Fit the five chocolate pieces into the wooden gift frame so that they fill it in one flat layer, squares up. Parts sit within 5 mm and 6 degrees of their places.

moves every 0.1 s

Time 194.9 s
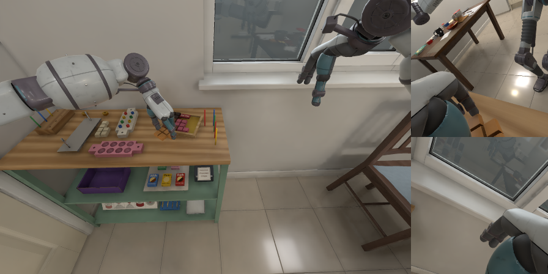C545 R582558366500600500517500599119t521486652i530630654m506630655e648557266 L457608369501600500419500559046t521487653i521395655m509446583e362549308

L524495523499533501500e553501543
L522499521500533501500e553499539
L522499520500534501500m500498498e554498535
L522500519500534501500e554497531
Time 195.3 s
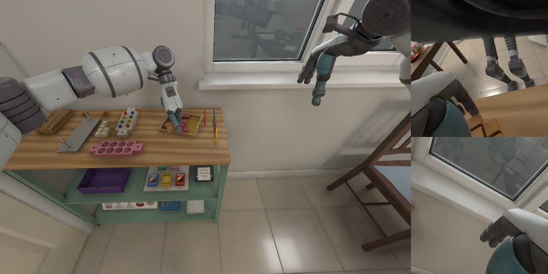C545 R582558366500600500517500599119t521486652i530630654m506630655e648557265 L467607379501600499459501591047t521487653i521395655m509445579e382548323

L523501520500533501500e555494529
L524502522501533501500e555482526
L525504522501533501500e557471524
L524507521501530501500e555469520
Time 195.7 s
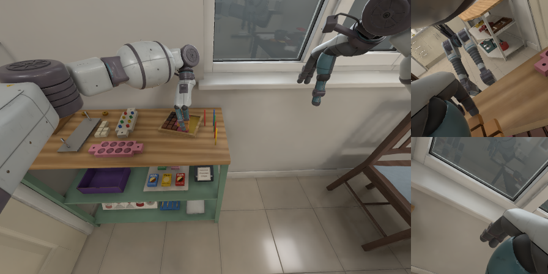C545 R582558366500600500517500599119t521486652i530630654m506630655e648557265 L476608387501600499504501600047t521487653i521395655m509444578e404543334

L521511519501525502500e550480515
L515514514501516501500e535494509
L508514509
L502511504
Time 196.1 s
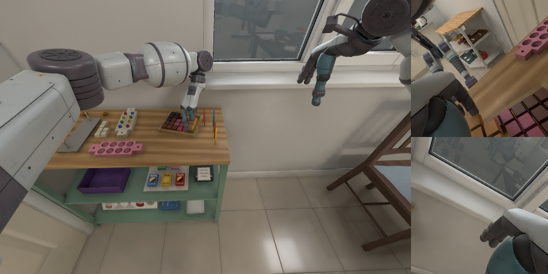C545 R582558366500600500517500599119t521486652i530630654m506630655e648557265 L481613392501600499522501598047t521487653i521395655m509444578e419539338

hold
hold
hold
hold
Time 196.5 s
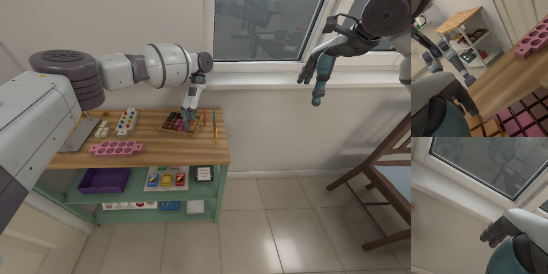C545 R582558366500600500517500599119t521486652i530630654m506630655e648557265 L481614392500600500522500598047t521487653i521395655m509444578e420539338

L500501504499500503500
L500502507497500505500e521496504
L502503505e519494504
L501503502e508495502
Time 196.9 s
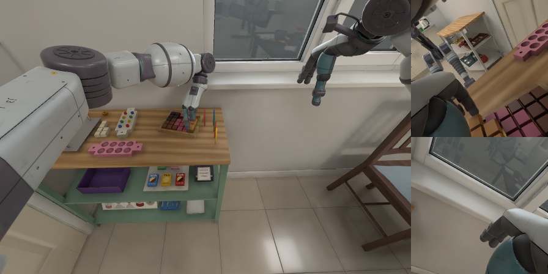C545 R582558366500600500517500599119t521486652i530630654m506630655e648557265 L481614394496600497522504597047t521487653i521395655m509444578e425538339

L500504500e503497501
L498505500
L499505500
L500506500
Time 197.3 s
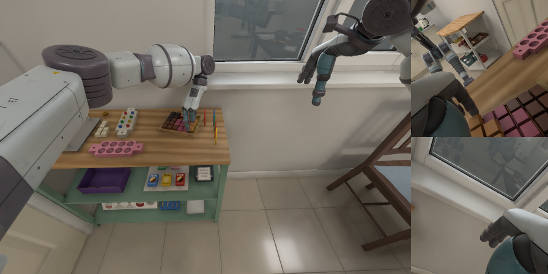C545 R582558366500600500517500599119t521486652i530630654m506630655e648557265 L481616394496600497522503598047t521487653i521395655m509444578e426538340

L501506500
L500505500
L500505500
L500505500
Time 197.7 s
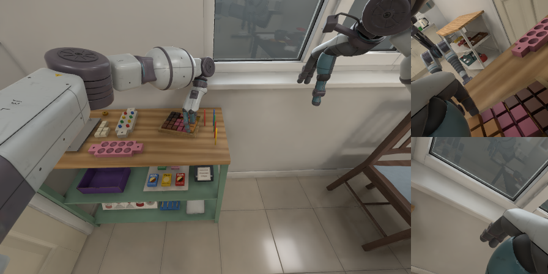C545 R582558366500600500517500599119t521486652i530630654m506630655e648557265 L481618394496600497522503598047t521487653i521395655m509444578e426539339

L500504499
L501502498
hold
hold
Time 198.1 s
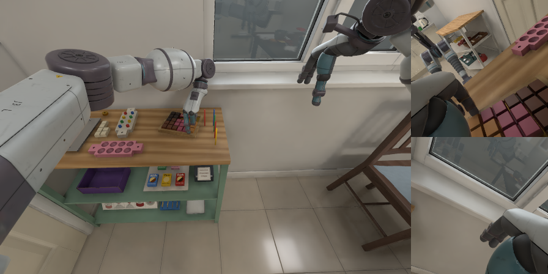C545 R582558366500600500517500599119t521486652i530630654m506630655e648557265 L482620394496600497522503597047t521487653i521395655m509444578e426540339

hold
L500499500t501491500i501510500
L500497500t500497500i500503500
L499494500500500499500t500501500i500499500
L499490500
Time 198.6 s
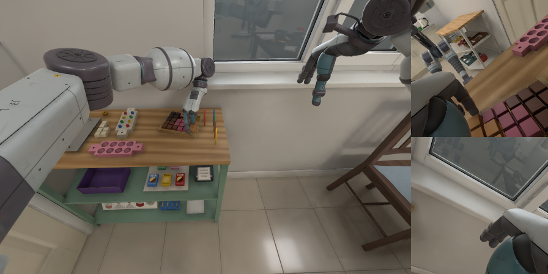C545 R582558366500600500517500599119t521486652i530630654m506630655e648557265 L481618394497600497522503597049t521488653i521394655m509444578e426539339

L499486500501500498500t500501500i500499500
L500484500502500498500t500505500i500497500m500501505e491488498
L499486500501500498500t500507500i500494500m500501507
L500490499501500498500i500496500m500500507
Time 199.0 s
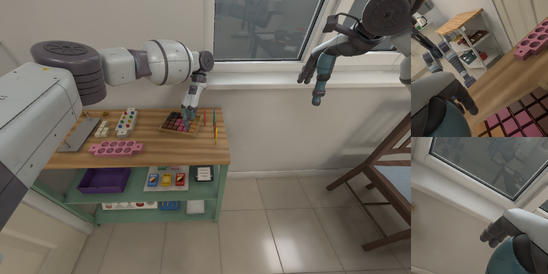C545 R582558366500600500517500599119t521486652i530630654m506630655e648557265 L481612394499600499522501597055t521493653i521390655m509445584e423536339

L500495500m500500507
Lm500500507
Lm500501506
hold
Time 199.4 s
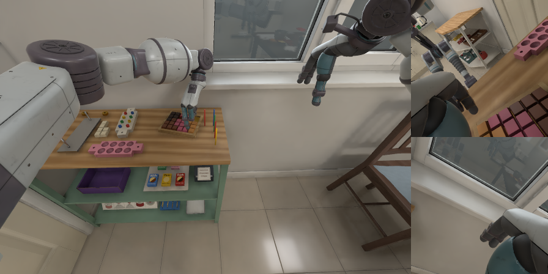C545 R582558366500600500517500599119t521486652i530630654m506630655e648557265 L481611394500600500522500598057t521495653i521389655m509446592e422535339

hold
L491500499t500496500i500502500
L481500498500499500500t500493500i500506500
L467500498500498500500t500490500i500509500e473496494
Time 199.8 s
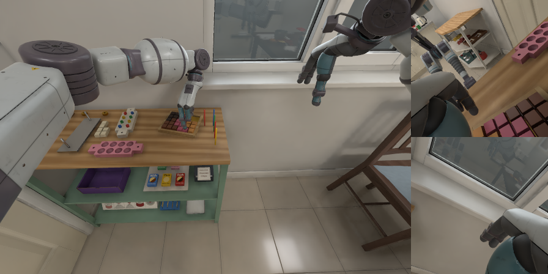C545 R582558366500600500517500599119t521486652i530630654m506630655e648557265 L477611393500600500521500598050t521490653i521393655m509446593e418535338

L458500498500497500500t500496500i500510500e467496492
L450500497500496500500t500496500i500504500e460498489
L446501496499496500500t500497500i500503500e459499487
L445499497500496500500t500496500e459497485
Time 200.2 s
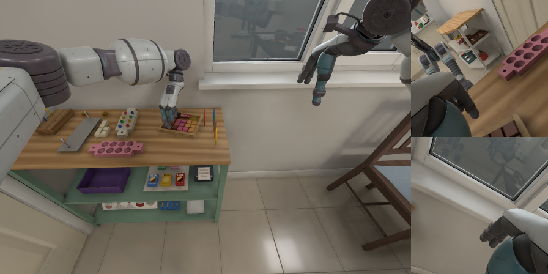C545 R582558366500600500517500599119t521486652i530630654m506630655e648557265 L459612392500600500517500599042t521485653i521400655m509446593e403534334

L445499497500495500500t501498500i501505500e462497485
L445500496500495501500i500501500e463498483
L445500496499495501500e466499483
L445500496499495500500e466500481
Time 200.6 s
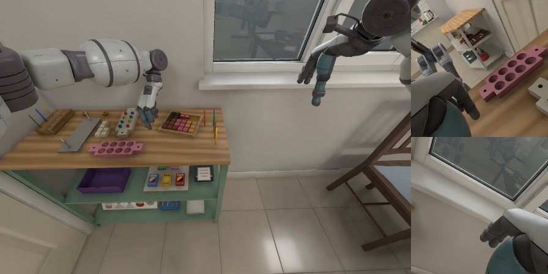C545 R582558366500600500517500599119t521486652i530630654m506630655e648557265 L434611390500600500509500600039t522483653i521402655m509446593e388533327

L445501496500494500500e467500481
L445500497500494500500t499500500e470498481
L445501496500495501500e474500484
L445500497500495501500e476500484
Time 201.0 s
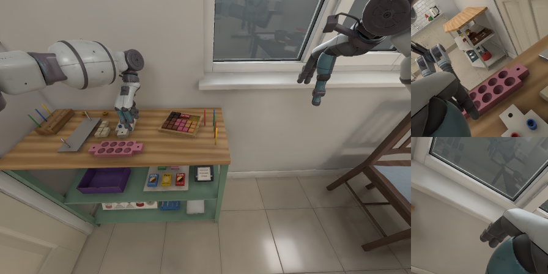C545 R582558366500600500517500599119t521486652i530630654m506630655e648557265 L414612389500600500502500600039t521483653i521402655m509446593e375533320

L445501496500495501500e476501482
L445500496500495500500e478499483
L446501496500496500500
L451502497500497501500
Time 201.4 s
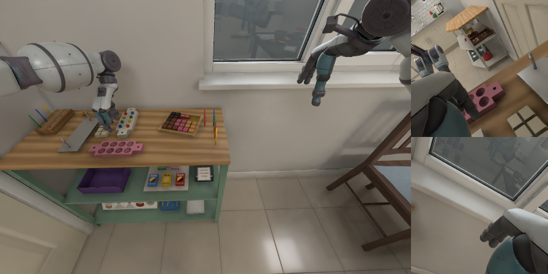C545 R582558366500600500517500599119t521486652i530630654m506630655e648557265 L389612387501600500495500600039t521483653i521402655m509446593e366533313

L458504498500497501500
L471507498
L482508499
L493505500
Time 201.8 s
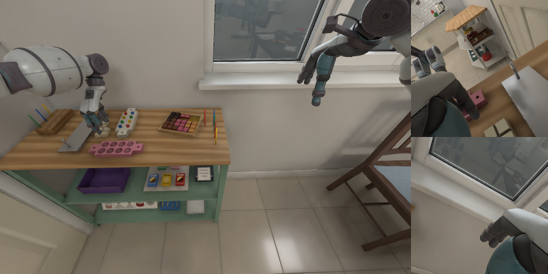C545 R582558366500600500517500599119t521486652i530630654m506630655e648557265 L379614387500600499493501600039t521483653i521402655m509446593e363535310

hold
hold
L497506500500498500500
L494512501501497500500e501501502
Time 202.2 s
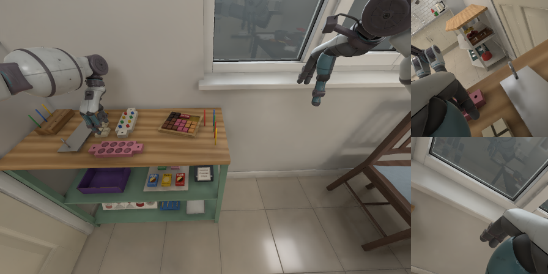C545 R582558366500600500517500599119t521486652i530630654m506630655e648557265 L378615387500600500492500600039t521483653i521402655m509446593e363536310

L495514501e501502502
L498511501
L500510500
L500509500
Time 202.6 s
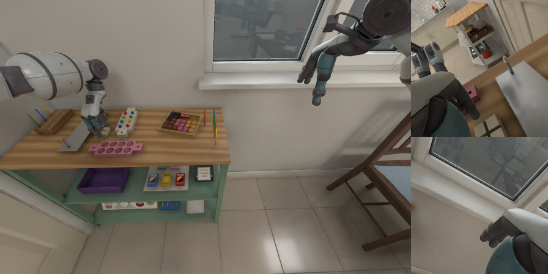C545 R582558366500600500517500599119t521486652i530630654m506630655e648557265 L376620387500600500490500600039t521483653i521402655m509446593e363536310

L501508500
L500506500
L500503500
hold
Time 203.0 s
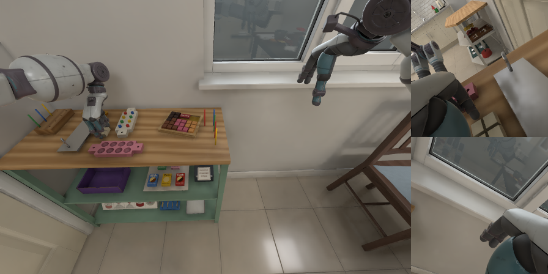C545 R582558366500600500517500599119t521486652i530630654m506630655e648557265 L376623387500600500490500600039t521483653i521402655m509446593e364538310

hold
Lt500498500i500502500
Lt500495500i500505500
Li500505500
Lt500496500i500506500
Lt500496500i501506500
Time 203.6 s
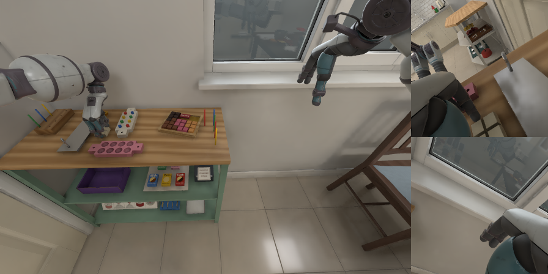C545 R582558366500600500517500599119t521486652i530630654m506630655e648557265 L376623387500600500490499600032t521478653i521407655m509446593e363538310

Lt500496500i501506500
Lt500501500i500502500
Lt501496499i501505499m500500499
Lt501491499i501509498m500500496
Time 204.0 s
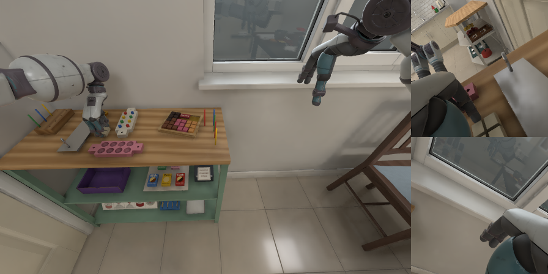C545 R582558366500600500517500599119t521486652i530630654m506630655e648557265 L376622387500600501490499600029t521477653i522411655m509446592e363538310

Lt501488498i501512497
L500499500i501511498m500500496
L500491500t501487498i502512498m500500496
L501481500m500500496
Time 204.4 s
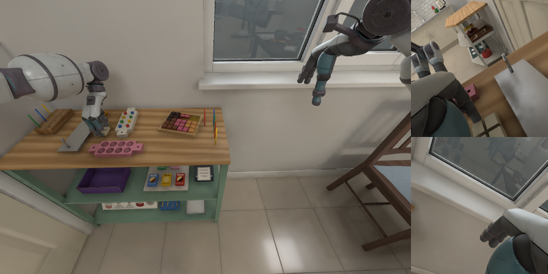C545 R582558366500600500517500599119t521486652i530630654m506630655e648557265 L376622387500600500490500600028t521476653i522412654m509446587e363537310

L509469502500498500500m500500496
L520464504500495500500m500500496e503484502
L536469508500491500500
L548481511499487500500m500500496
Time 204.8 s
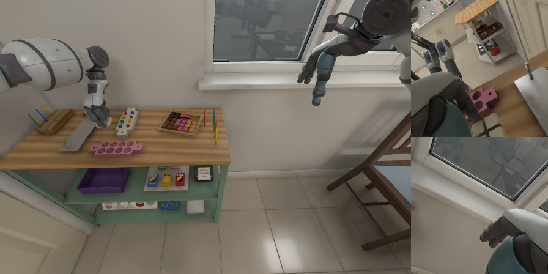C545 R582558366500600500517500599119t521486652i530630654m506630655e648557266 L387608389500600501482499598028t521476653i523412655m509446582e364532311

L555493512499484500500
L556498513500482500500e518502515
L557500513500480500500m500499499e518500513
L558500513500478499500e517502512
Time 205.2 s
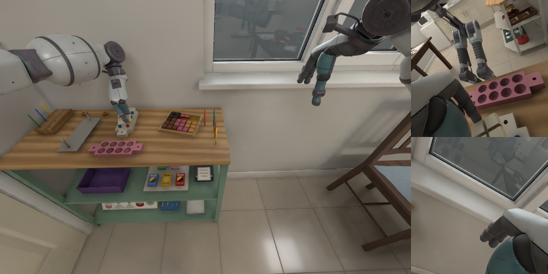C545 R582558366500600500517500599119t521486652i530630654m506630655e648557265 L410607394499600500457500590028t521476653i523412655m509445579e372533317

L557500512500477499500e515503511
L557501512501477499500e512504509
L557501512501477499500e512502509
L557501512501477499500e512503509
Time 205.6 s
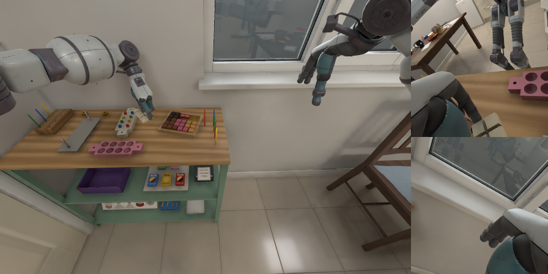C545 R582558366500600500517500599119t521486652i530630654m506630655e648557265 L433607399498600499431499572028t521476653i523412655m509445579e378534321

L558499513501477499500e513501509
L558500513501477499500e512501507
L558500513501478498500e514499509
L557500513501479498500e515499509
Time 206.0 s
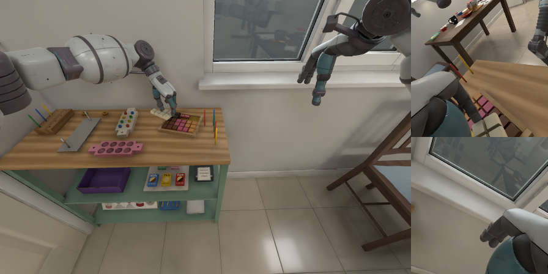C545 R582558366500600500517500599119t521486652i530630654m506630655e648557265 L456607405499600499412500547028t521476653i523412655m509445579e384534325

L557501512501481499500e517499509
L557502512501482499500e519501510
L551507511501485499500e520502510
L542512510501488499500e519504509
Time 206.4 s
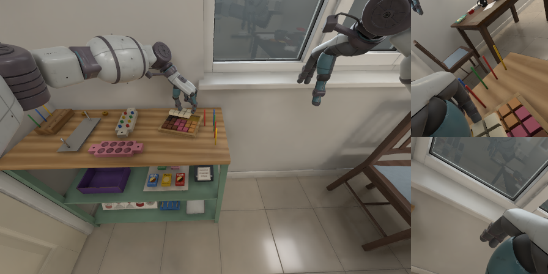C545 R582558366500600500517500599119t521486652i530630654m506630655e648557265 L478609409499600499403500526028t521476653i523412655m509445579e393534329

L528514507
L514515504
L504511501501499500500
hold
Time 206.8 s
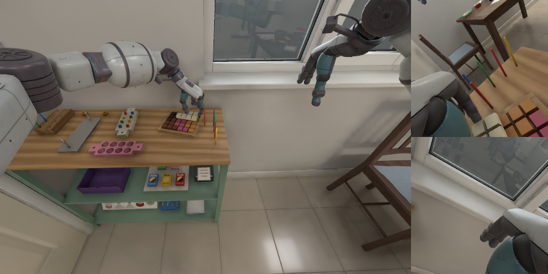C545 R582558366500600500517500599119t521486652i530630654m506630655e648557265 L483614411499600499403500522028t521476653i523412655m509445579e397536331

hold
L500499500501500499500
hold
hold
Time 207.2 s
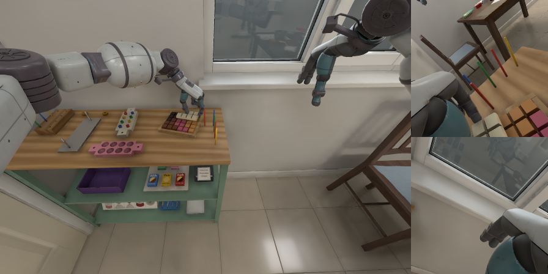C545 R582558366500600500517500599119t521486652i530630654m506630655e648557265 L484614411500600500402500522028t521476653i523412655m509445579e397537331

L500498506496500496500
L500497510494500493500
L501500509495499494500
L501504503
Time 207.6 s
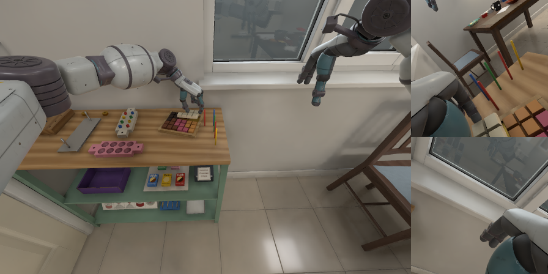C545 R582558366500600500517500599119t521486652i530630654m506630655e648557265 L484613413507600495403508521028t521476653i523412655m509445579e400540332

L500505500499500499500
L500504499
L500505500500500500500
L500505501
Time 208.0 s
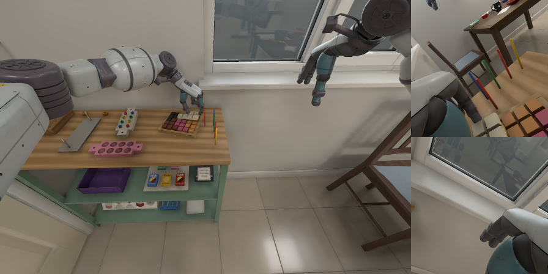C545 R582558366500600500517500599119t521486652i530630654m506630655e648557265 L484615413508600494403509521028t521476653i523412655m509445579e400542333

L500505500
L500504500
L500505500
L500505500
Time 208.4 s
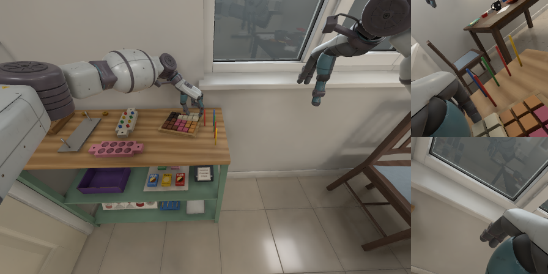C545 R582558366500600500517500599119t521486652i530630654m506630655e648557265 L484617413508600494403509521028t521476653i523412655m509445579e400543333

L499503500
L498501500500500501500t502487498i501511498e500495500
L499501500501500503500
L501501500501500505500
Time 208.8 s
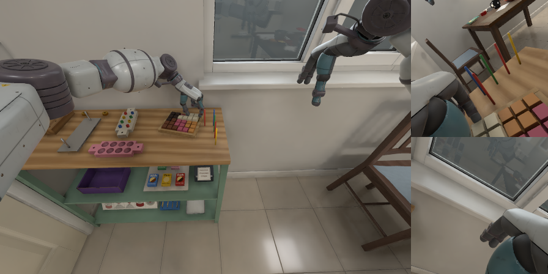C545 R582558366500600500517500599119t521486652i530630654m506630655e648557265 L484618413506600494403507521028t522476653i522411655m509445579e401542333

L502502500501500506500
L503502501501500505500
hold
hold
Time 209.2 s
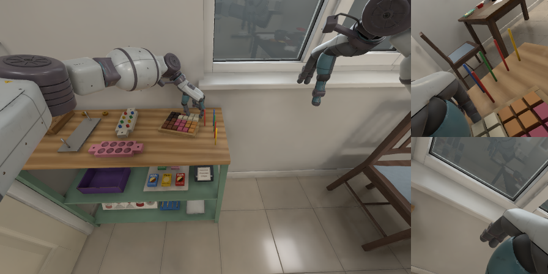C545 R582558366500600500517500599119t521486652i530630654m506630655e648557265 L484619414500600496402501521028t522476653i522411655m509445579e403540334

hold
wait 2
Lt501494499i501506499
L500498500t500499500i500500501
L500491499t500501500i500499500
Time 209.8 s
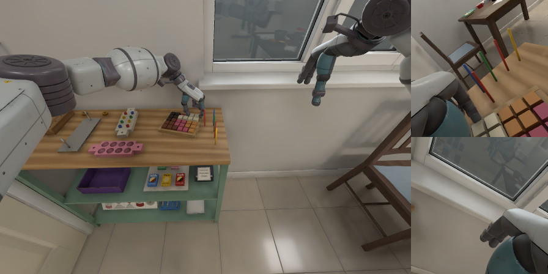C545 R582558366500600500517500599119t521486652i530630654m506630655e648557265 L484619414500600496402501521029t522477653i522410655m509445579e403540334

L500481499
L500470500t499504500i499495499m500501505e497483499
L500461500t499507500i499492500m500500507e497479499
L500454498501500501500t499509500i499490500m500500507e494474497
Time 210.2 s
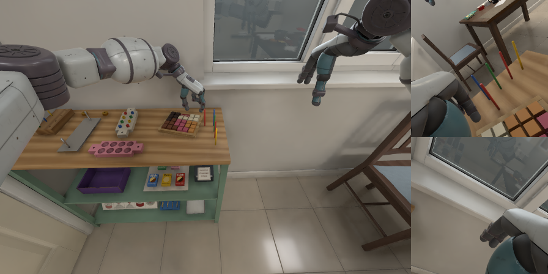C545 R582558366500600500517500599119t521486652i530630654m506630655e648557265 L484608413500600496402501521033t522480653i521406655m509445583e401534333

L500451495502500500500t500510500i500489500m500500507e490475496
L500455489502500500500t500511500i500489500m500500506e485475492
L500465484502500500500t500511500i500489500m500500505e482479490
L501476484502500500500t500511500i500489500e483486491
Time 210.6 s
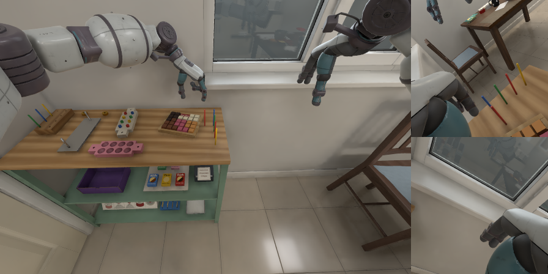C545 R582558366500600500517500599119t521486652i530630654m506630655e648557265 L484590410500600499402500521054t521493653i521392655m509445591e396524330

L500490485501500500500t500511500i500489500e486495493
L500499491t500511500i500489500e491499495
Lt500510500
Lt500510499i500491499
